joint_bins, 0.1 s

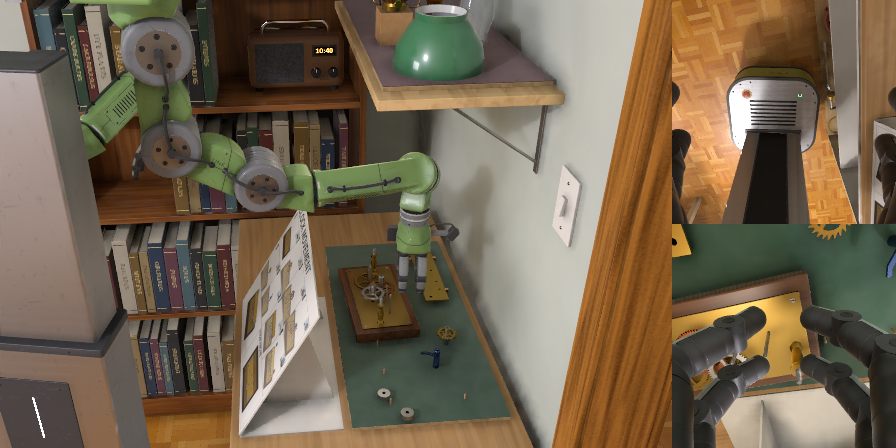R joints 70 1 46 45 144 112 -111, 240 -625 137, 0 1 -100, -100 -7 0, 21, tips 19 -18 147, 18 18 146, -18 19 147, -18 -18 147. L joints -33 8 32 78 106 164 -132, 458 -44 260, 0 0 -100, 0 -100 0, 126, tips 18 74 147, 18 -74 147, -18 -74 147, -18 74 147. Torso joints 842. Base. Camera -1007 -614 983, 86 10 -50, 11 -99 0

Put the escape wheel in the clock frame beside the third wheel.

134 146 113 117 133 117 133 42 128 128 128 128 128 128 128 128 128 128 128 128 128 128 128 128 128 128 128 255 128 128 128 128 128 128 128 128 128 128 128 128 128 128 128 128
